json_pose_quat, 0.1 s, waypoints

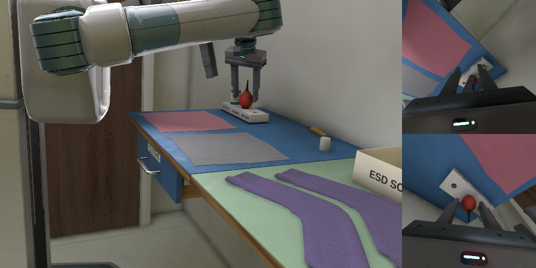R 567 269 897, 15 28 -95, -80 60 5, 62. L 455 327 960, 24 -11 -97, 40 91 0, 52. Base. Camera 234 -1080 1139, 13 95 -27, 99 -12 6
{"right": {"position": [0.567, 0.269, 0.897], "rotation": [0.130, -0.439, 0.884, 0.095], "gripper": 0.062}, "left": {"position": [0.455, 0.327, 0.960], "rotation": [0.128, 0.204, 0.970, -0.029], "gripper": 0.052}, "base": [0.000, 0.000, 0.000]}

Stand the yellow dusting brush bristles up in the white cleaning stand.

{"right": {"position": [0.567, 0.252, 0.962], "rotation": [0.128, -0.439, 0.885, 0.092]}, "left": {"rotation": [0.127, 0.206, 0.970, -0.027]}}
